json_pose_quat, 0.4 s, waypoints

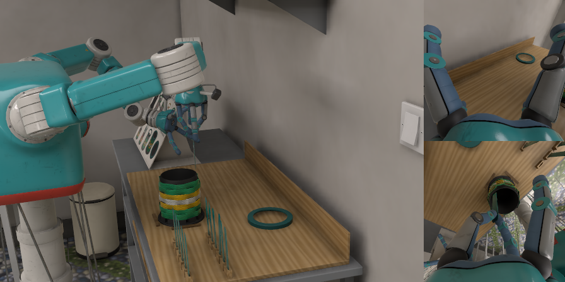R 427 -133 1086, 0 0 -100, -97 23 0, 0, tips 0 -4 123, 79 0 121, 0 7 124, -79 0 120. L 511 141 1012, 70 -70 -14, -43 -57 70, 126, tips 0 94 109, 92 0 111, 0 -94 110, -95 0 109. Base. Camera -1 -1533 1492, 31 91 -29, 94 -34 -4
{"right": {"position": [0.427, -0.133, 1.086], "rotation": [0.003, -0.619, 0.785, 0.000], "gripper": 0.000, "thumb": [0.000, -0.004, 0.123], "index": [0.079, 0.000, 0.121], "middle": [0.000, 0.007, 0.124], "ring": [-0.079, 0.000, 0.120]}, "left": {"position": [0.511, 0.141, 1.012], "rotation": [0.463, 0.756, -0.004, 0.463], "gripper": 0.126, "thumb": [0.000, 0.094, 0.109], "index": [0.092, 0.000, 0.111], "middle": [0.000, -0.094, 0.110], "ring": [-0.095, 0.000, 0.109]}, "base": [0.000, 0.000, 0.000]}

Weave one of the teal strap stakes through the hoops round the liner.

{"right": {"position": [0.438, -0.136, 1.071], "rotation": [0.002, -0.614, 0.789, 0.009], "thumb": [0.000, 0.004, 0.119], "index": [0.079, 0.000, 0.120], "middle": [0.000, -0.004, 0.118], "ring": [-0.080, 0.000, 0.120]}, "left": {"position": [0.510, 0.141, 1.012], "thumb": [0.000, 0.093, 0.109], "index": [0.094, 0.000, 0.109], "middle": [0.000, -0.094, 0.109], "ring": [-0.094, 0.000, 0.109]}}
